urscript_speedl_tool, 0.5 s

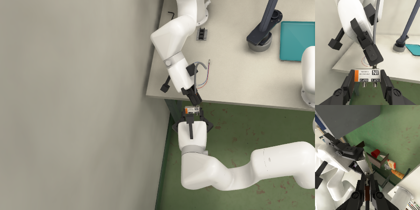R -64 1049 426, 40 54 -75, 29 70 65, 10. L -78 1074 370, 1 28 96, 100 0 -1, 54. Camera 1247, -18 92 36, 98 19 0

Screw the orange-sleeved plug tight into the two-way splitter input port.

speedl(in_tool([-0.001, 0.000, -0.002, 0.13, -0.01, 0.27]), a=5) # right
rq_move(255) # right
speedl(in_tool([0.000, 0.000, 0.000, 0.00, 0.00, 0.00]), a=5) # left
rq_move(127) # left
